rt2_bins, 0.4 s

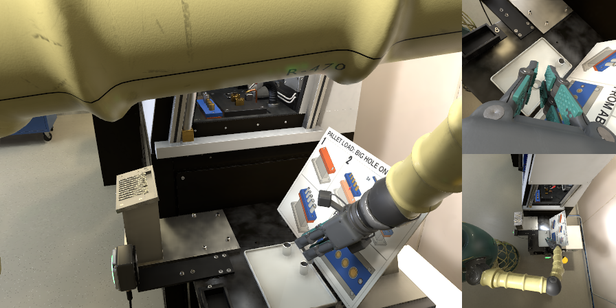R 716 -104 129, -11 64 -76, 98 18 0, 16. Camera 205 -518 630, 53 74 -41, 81 -59 0

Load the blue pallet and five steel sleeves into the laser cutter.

0 144 184 176 128 128 128 236
